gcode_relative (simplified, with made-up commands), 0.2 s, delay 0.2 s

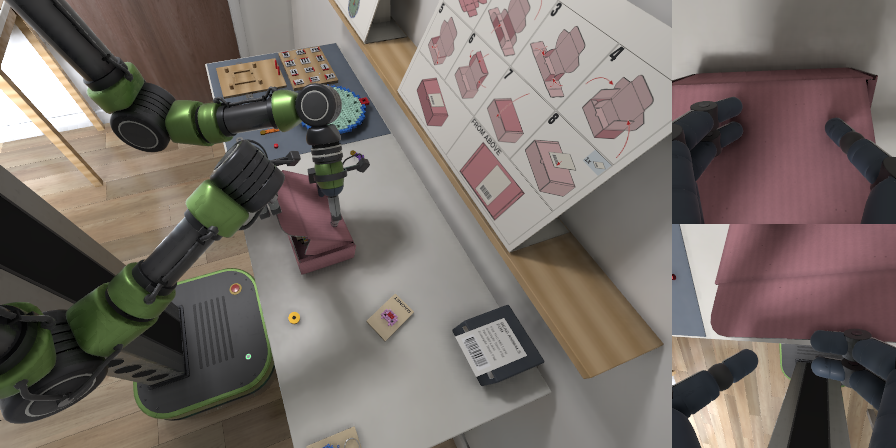R 354 11 184, 10 25 -96, 6 -97 -24, 40, tips 0 -29 129, 12 28 131, -12 29 131. L 489 -13 111, 3 0 -100, -10 -100 0, 70, tips 0 44 144, 12 -43 146, -12 -43 145. Base. Camera 346 -415 723, 20 49 -85, 95 -32 3

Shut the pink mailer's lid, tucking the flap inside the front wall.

T1 G91 G1 X-2.5 Y-0.1 Z-3.5 A0.0 B1.1 C0.0 S40.1
T2 G91 G1 X16.6 Y0.6 Z-10.9 A-2.3 B0.2 C-0.3 S70.0
